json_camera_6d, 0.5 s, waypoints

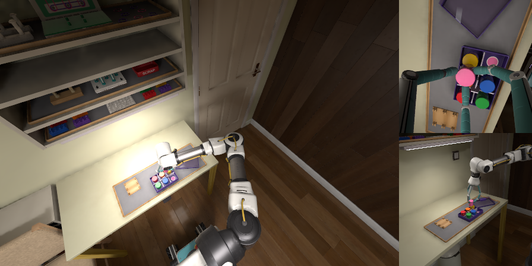R -232 240 1084, -15 51 85, 24 85 -46, 33, tips 0 -22 199, 20 11 199, -19 11 199. Camera 1111, 0 -60 -80
{"arm": {"position": [-0.232, 0.240, 1.084], "rotation": [0.958, -0.139, 0.250, 0.245, 0.851, -0.465], "gripper": 0.033, "thumb": [0.000, -0.022, 0.199], "index": [0.020, 0.011, 0.199], "middle": [-0.019, 0.011, 0.199]}}

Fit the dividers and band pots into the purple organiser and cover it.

{"arm": {"position": [-0.188, 0.284, 1.083], "rotation": [0.924, -0.227, 0.308, 0.353, 0.815, -0.460], "gripper": 0.018, "thumb": [0.000, -0.013, 0.197], "index": [0.008, 0.003, 0.195], "middle": [-0.009, 0.004, 0.196]}}
